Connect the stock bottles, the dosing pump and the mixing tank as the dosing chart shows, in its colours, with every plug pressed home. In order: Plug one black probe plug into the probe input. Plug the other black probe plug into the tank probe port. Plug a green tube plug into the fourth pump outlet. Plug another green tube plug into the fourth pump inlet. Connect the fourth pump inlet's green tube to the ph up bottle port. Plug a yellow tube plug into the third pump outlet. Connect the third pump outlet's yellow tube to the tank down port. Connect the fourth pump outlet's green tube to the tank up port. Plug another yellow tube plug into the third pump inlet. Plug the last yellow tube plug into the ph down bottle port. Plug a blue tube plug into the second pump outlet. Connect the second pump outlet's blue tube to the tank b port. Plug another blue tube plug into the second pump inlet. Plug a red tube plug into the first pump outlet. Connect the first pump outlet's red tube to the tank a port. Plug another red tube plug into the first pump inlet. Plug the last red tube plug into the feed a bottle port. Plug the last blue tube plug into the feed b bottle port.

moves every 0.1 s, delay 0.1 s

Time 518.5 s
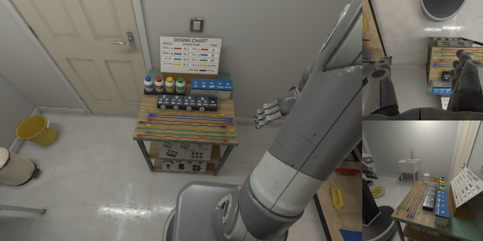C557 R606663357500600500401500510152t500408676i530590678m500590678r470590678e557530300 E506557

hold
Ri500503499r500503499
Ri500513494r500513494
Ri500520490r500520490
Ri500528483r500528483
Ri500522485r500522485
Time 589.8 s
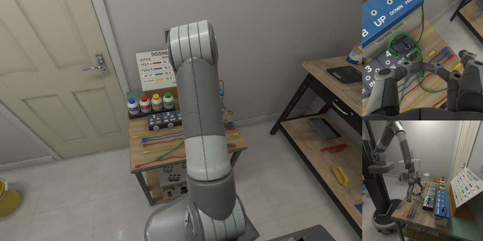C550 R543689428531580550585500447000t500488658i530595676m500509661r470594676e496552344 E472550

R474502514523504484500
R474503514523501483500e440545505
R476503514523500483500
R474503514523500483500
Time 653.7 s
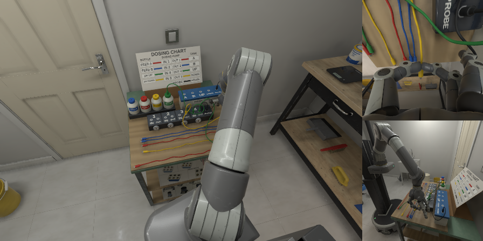C550 R568700435516599502496499600000t500486659i530595676m500506661r470595676e545571358 E472550

R494436516500526506500
R494434517501528510500
R494436517503528514500
R494443517507529517500e517489486
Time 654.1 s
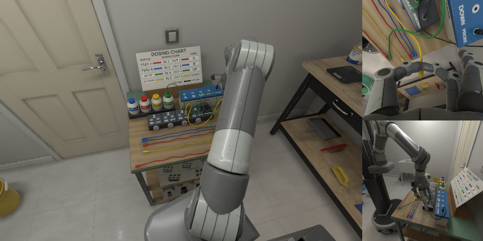C550 R565669442501600500539499592000t500487659i530595676m500506661r470595676e544562353 E472550

R495453517510529518500
R495465516512529518500
R493478516514529516500
R493489516516529514500
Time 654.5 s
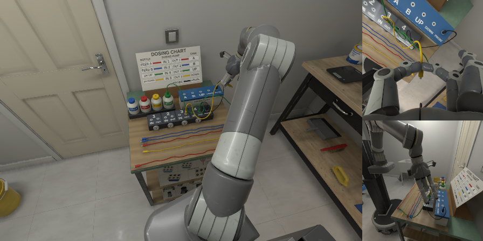C550 R561653450482596522575499566000t500487659i530595676m500506661r470595676e549555344 E472550

R492496515517528513500
R492500514518527510500
R492501514519527508500
R492501513518526506500
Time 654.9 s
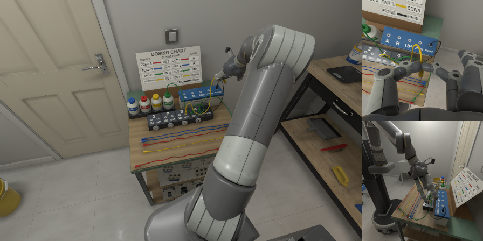C550 R558652457482585550594500535000t500487659i530595676m500506661r470595676e550549338 E472550

R493502512517524503500
R493502512516523502500
R493502511515522500500
R493502510515522499500
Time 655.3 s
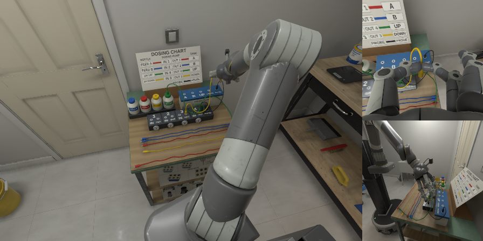C550 R556652463500569572600500500000t500487659i530595676m500506661r470595676e548545334 E472550

R491502512516521498500e486506514
R492502513516522496500e476510522
R490502514516523495500
R490503514516523493500
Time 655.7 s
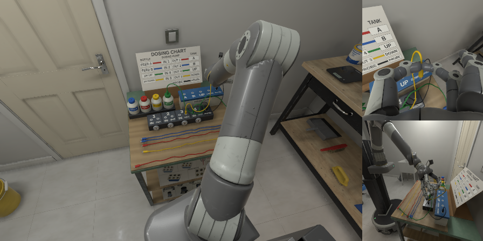C550 R553652469527551581595501468000t500487659i530595676m500506661r470595676e542548339 E472550

R491503515516522491500
R490504516516519490500
R490503516516515489500
R491506515515510489500
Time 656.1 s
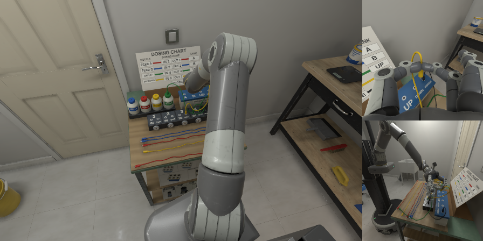C550 R549652476558524578580501440000t500487659i530595676m500506661r470595676e527563357 E472550

R493512512513505490500
R495521509510502492500
R497532505506501495500
R498540502
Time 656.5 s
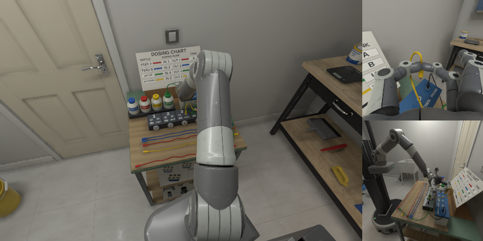C550 R547658480563507577577500437000t500487659i530595676m500506661r470595676e521576365 E472550

R500542500501500499500
R500537500e500531510
R500529500e502524507
R501518499
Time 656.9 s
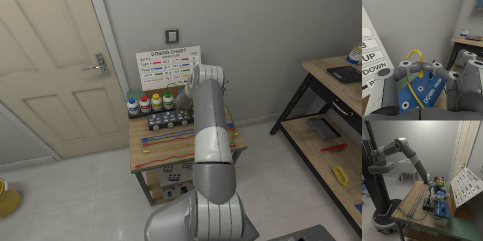C550 R547675481564505577577500436000t500487659i530595676m500506661r470595676e519591370 E472550

R500507499
R499502500
hold
hold
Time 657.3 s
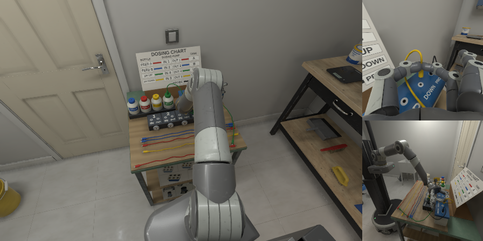C550 R547679481563505577577500437000t500487659i530595676m500506661r470595676e519595372 E472550

R500500499
hold
hold
hold
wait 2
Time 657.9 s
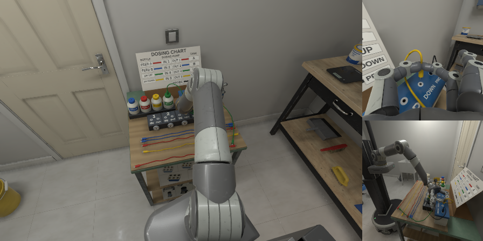C550 R547679480563505577577500437000t500487659i530595676m500506661r470595676e520595372 E472550

R500501500
R499504499
R499506499500500499500
R500507499
R500507499
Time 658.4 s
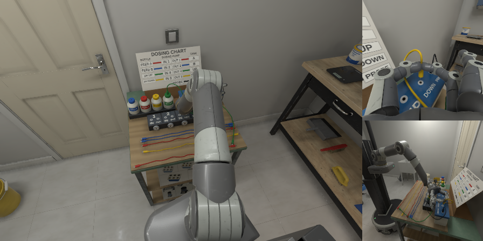C550 R547681480563505577577500437000t500487659i530595676m500506661r470595676e519596372 E472550

R500507500
R500506500
R500505500
R499505499
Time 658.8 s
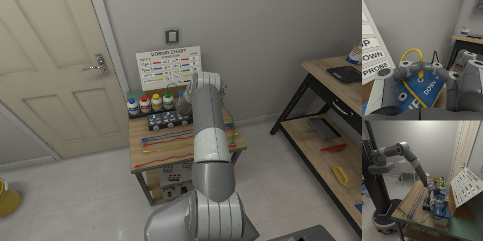C550 R547684480563505577577500437000t500487659i530595676m500506661r470595676e519599372 E472550

R498504498
R498503497500500501500
R496502495499500502500
R494503493498500502500
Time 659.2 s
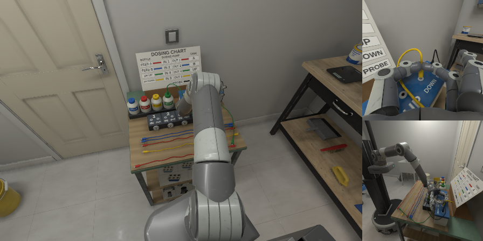C550 R547684480563506577578500437000t500487659i530595676m500506661r470595676e519599373 E472550

R494504493498500501500
R495506495t500518488m500473479
R495509495
R495511495
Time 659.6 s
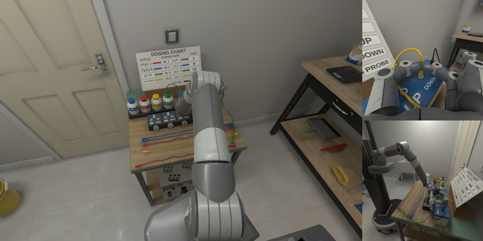C550 R545685479563507577578500437000t500486659i530595676m500506662r470595676e518598372 E472550

R495511495
R496509495
R496507495
hold
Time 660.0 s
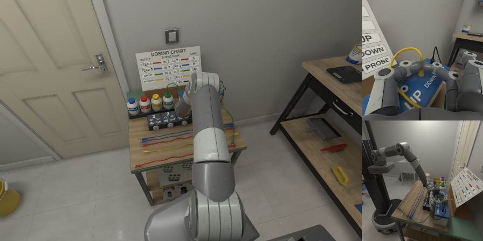C550 R545686479563507578578500437000t500487660i530595676m500506662r470595676e518599373 E472550

R497505496
R497503497
R498502497
hold
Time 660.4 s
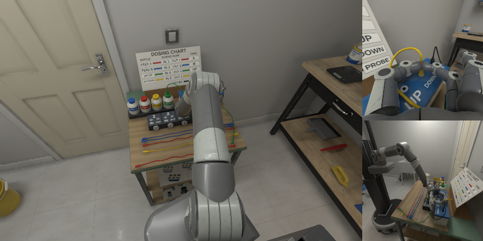C550 R545686478563507577578500437000t500487660i530595676m500507662r470595676e518599372 E472550

hold
Rt500516489i500503499m500475481r500503498
R498501497t500507494i500514493m500489490r500514492
Rt500497497i500522488m500505496r500524485
Rt500493499i500521487m500512498
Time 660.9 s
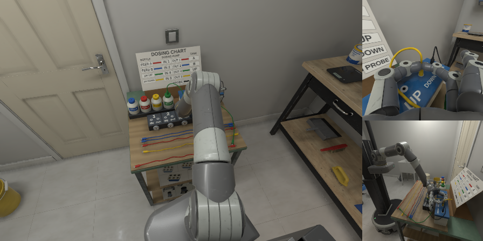C550 R545686478563507577578500437000t500486659i530607670m500508661r470607670e518598372 E472550

R497500496t500493499i500515489m500512499r500515490
R496498495t500494500i500509492r500509493
R493494491t500497500i500505495m500503500r500506495
R489490487499501501500t500499500
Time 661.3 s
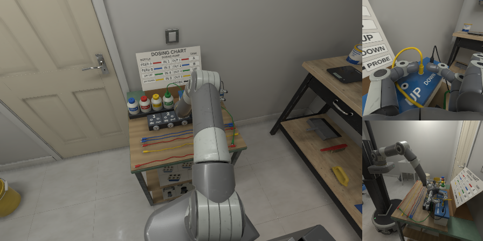C550 R543685476563508578578500437016t500479658i530619662m500519660r470623659e517596372 E472550

R487484484497501503500
R488478485494500506500t500501500i500505496e506463488
R494475486488501510500e516451481
R501474485482501514500
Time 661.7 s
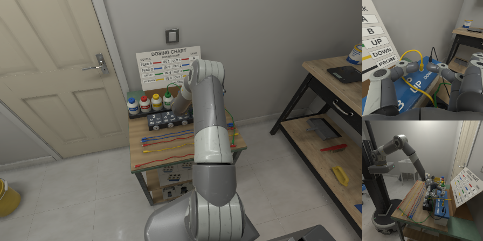C550 R539678470562518576578500437016t500479658i530620661m500519660r470624657e518585369 E472550

R505475479479500517500i500504496
R508478472477500518500
R509483466477500518500
R510488463478500518500i500504496e531462462
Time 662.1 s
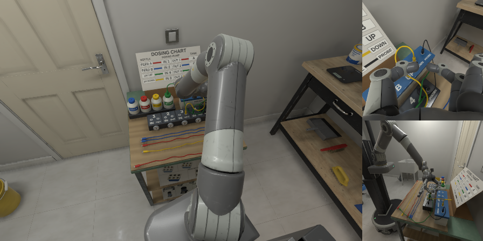C550 R541668457552559562577500436015t500480658i530621660m500519660r470624657e531556351 E472550

R513493459479499517500e533470464
R517496456480497516500e533476465
R520498456483496514500e534481466
R523499457485494512500e537487467
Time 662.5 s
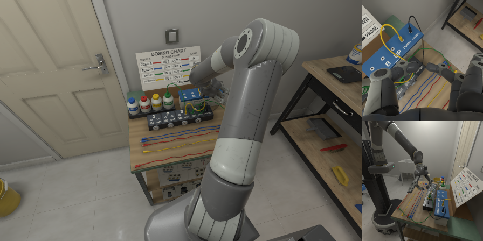C550 R547667437533584544579500439015t500480658i530621660m500519660r470624657e545545335 E472550

R525502459484493511500e540495470
R528507461483492511500e545504475
R528511462483491511500e549512479
R531520460481490511500e553523485
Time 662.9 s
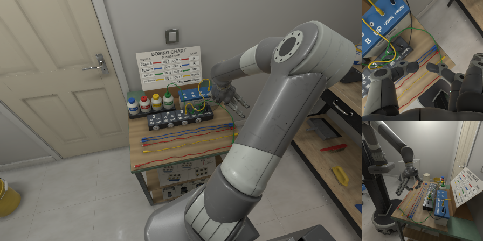C550 R557669421518594528585499448015t500480658i530621660m500519660r470624657e557544326 E472550

R535533456478488512500
R534545458477488512500
R531553462479490510500
R522554471484493506500
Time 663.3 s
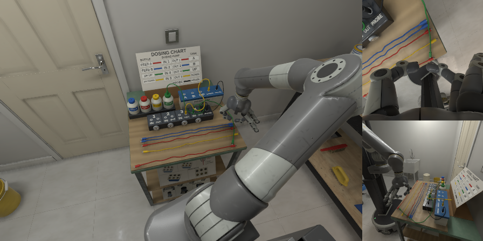C550 R570685402499600499593500463015t500480658i530621660m500519660r470624657e579557322 E472550

R513551482490496503500
R507543491495497501500
R503532497
R501519499
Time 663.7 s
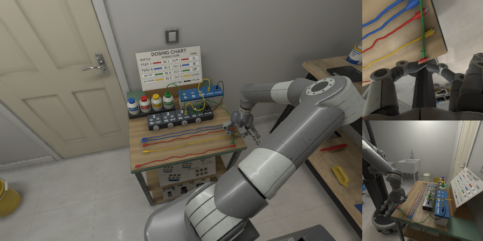C550 R575706394495599485595501470015t500480658i530621660m500519660r470624657e588574328 E472550

R500508499
R500503500
hold
hold
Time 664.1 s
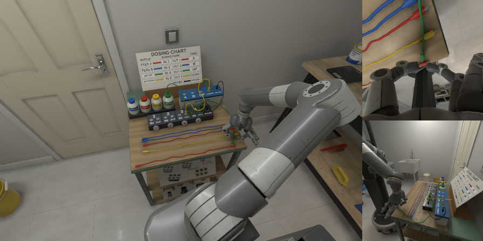C550 R575710395495599486595500470015t500480658i530621660m500519660r470624657e589577330 E472550

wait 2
R500501501501500500500
R500502502503500499500
R501507504505500498500
R502512505506500498500
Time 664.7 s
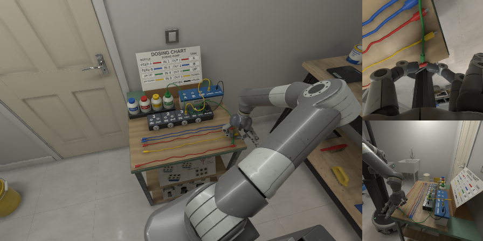C550 R575710395496599488595500470015t500480658i530621660m500519660r470624657e589577330 E472550

R501515505506500498500
R501515504505500498500
R501513502503500499500
R500510501t500504500i500503497m500496500
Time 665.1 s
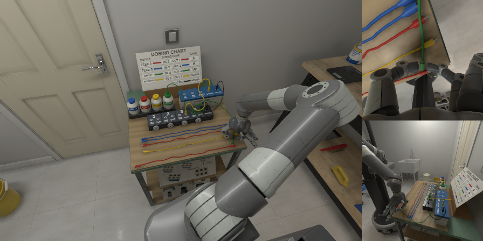C550 R576716397499600496595500470015t500480658i530621660m500519660r470624657e589579331 E472550

R500506500t500505500m500495500
Rm500495500
Rt500504500m500495500
R501500500t500503500m500495500
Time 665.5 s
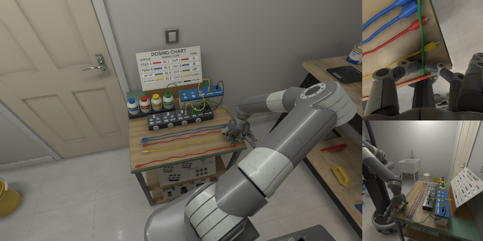C550 R576719398499600497595500470007t500484658i530621661m500514660r470624657e590580331 E472550

Rt500501500m500498500
R500501500t500504497i500502498m500491495r500497502
Rt500510493i500499501m500483488r500493506
Rt500514490i500495504m500476483r500493506
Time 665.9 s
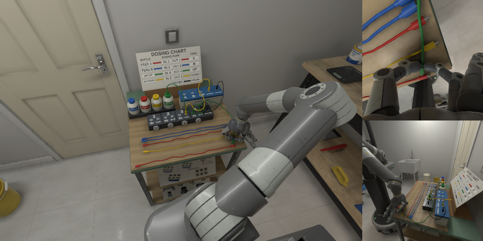C550 R576720398499600497595500470004t500485658i530620661m500513661r470624658e590581331 E472550

Ri500493505r500492506
Rt500516489i500492506m500475484r500492506
Rt500517488i500492505m500476485r500492506
Ri500492505r500492505
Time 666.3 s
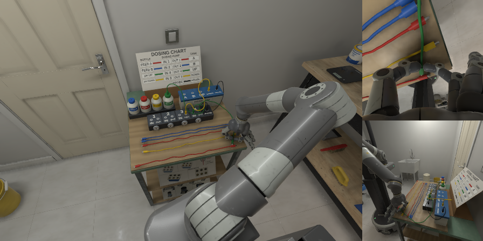C550 R576720398499600497595500470004t500484659i530613667m500511659r470614665e590581331 E472550

Rt500518488m500476485r500492505
Ri500493504r500492505
Ri500494503r500492505
Rt500519487i500495503r500492504
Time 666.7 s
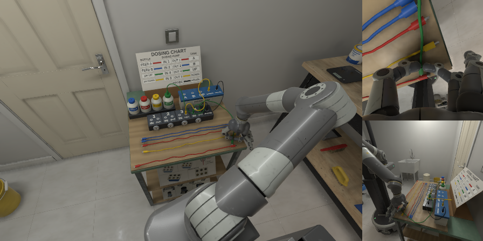C550 R576720398499600497595500470003t500483660i530605672m500510659r470605671e590581331 E472550

Ri500496502
Ri500496502
R500499500i500498501m500476485r500497501
R500497500i500498501
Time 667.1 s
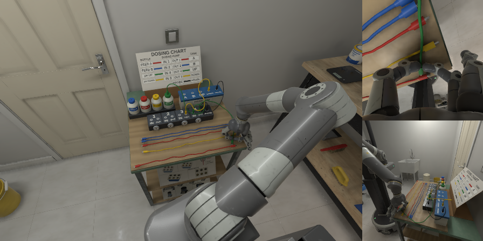C550 R576720398499600497595500470003t500483661i530598675m500510659r470597675e590580331 E472550

R500492500
R500488501
R500486503
R501487504
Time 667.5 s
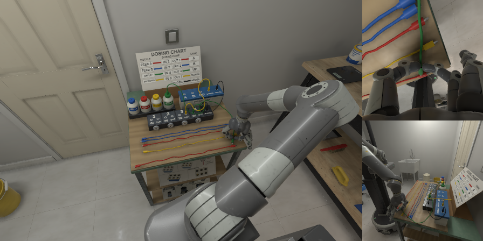C550 R576716398499600497595500469003t500483661i530597676m500509659r470595676e589578330 E472550

R501492504
R501497503
hold
hold
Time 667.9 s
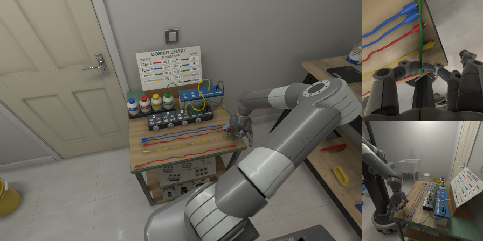C550 R577713400499600497595500470003t500483661i530597676m500509659r470595676e589577330 E472550

hold
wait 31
R499498501501501500500
R497493504503502499500
R492483512507506497500
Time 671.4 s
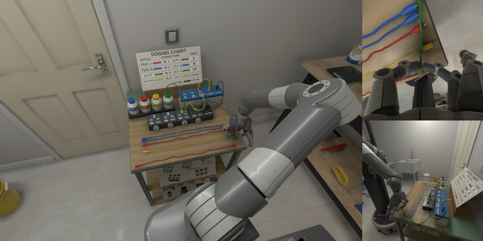C550 R577712400499600498595500468002t500483661i530597676m500509659r470595676e588575329 E472550

R486472520511511495500
R482459528515516493500
R479451533518519490500e448450504
R478449534518519489500
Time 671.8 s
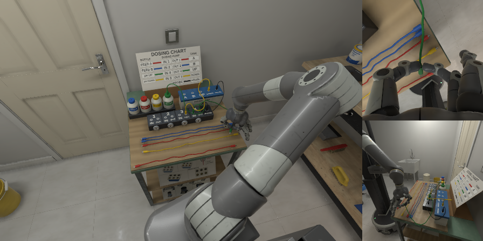C550 R571698411510598516587499450002t500483661i530597676m500509659r470595676e572558331 E472550

R477451533516518488500
R479455532515517487500
R479460533514515486500
R479464533514513485500
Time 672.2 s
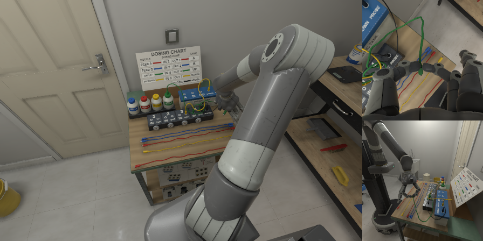C550 R563679424530590532573500431002t500483661i530597676m500509659r470595676e552546333 E472550

R478473536514510483500e458505521
R477482538514508482500
R476492540514504481500
R475499541515499479500
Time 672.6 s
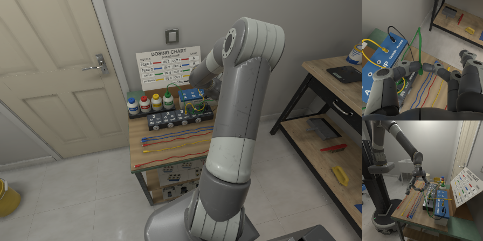C550 R554666440555572542560500420002t500483661i530597676m500509659r470595676e533547342 E472550

R476503540516494479500e465535534
R476504540517491480500e469538531
R477504540517490481500e470541528
R477505540517489482500e472545526
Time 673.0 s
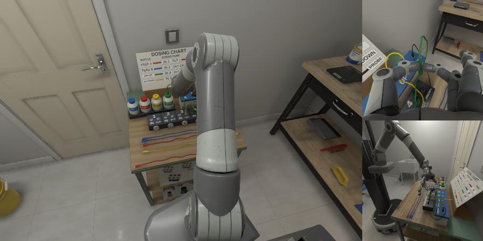C550 R544665458569542559565500424002t500483661i530597676m500509659r470595676e517561356 E472550

R480505535516490484500e477543522
R484504528513492487500
R490506518509494491500
R495510510506496494500
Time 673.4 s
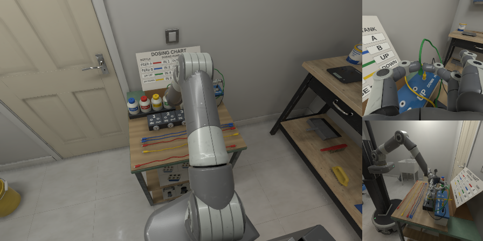C550 R534666474565512575575500434002t500483661i530597676m500509659r470595676e507579365 E472550

R499518504i500499500m500478486
R501526501t500516489i500498501m500482490r500497501
R501527500t500513492i500496501m500487494r500495502
R501524499t500512493m500489495r500497501
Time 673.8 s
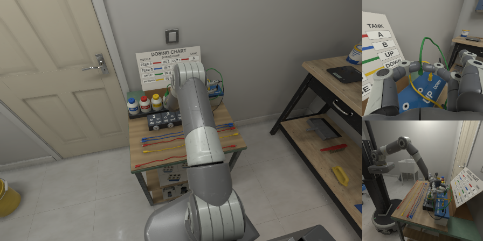C550 R533673477563505577577500437002t500483661i530596676m500509659r470594676e505588369 E472550

R501515499r500500501
R500507500t500512492i500501500m500488494r500502499
hold
hold
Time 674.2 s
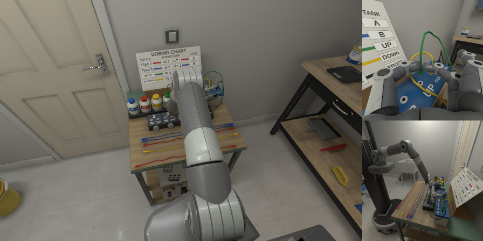C550 R533680477563505577577500437002t500483661i530593677m500509660r470593677e504594370 E472550

hold
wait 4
R499500499
R499502498
R498504497
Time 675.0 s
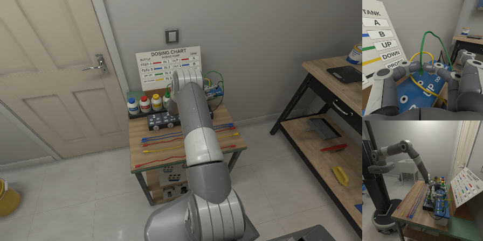C550 R533680477563505577577500437002t500483661i530594677m500509660r470593676e504594370 E472550

R498507497
R498508498
R499508499501500501500
R500507499
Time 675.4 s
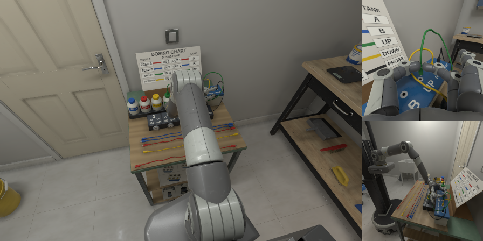C550 R532682476563505577577499437002t500483661i530594677m500509660r470593676e503596371 E472550

R500507499
R500506500t500513492i500500499m500487493r500501500
R499506500t500514490m500484491
R499507499500500500500t500516489m500482489
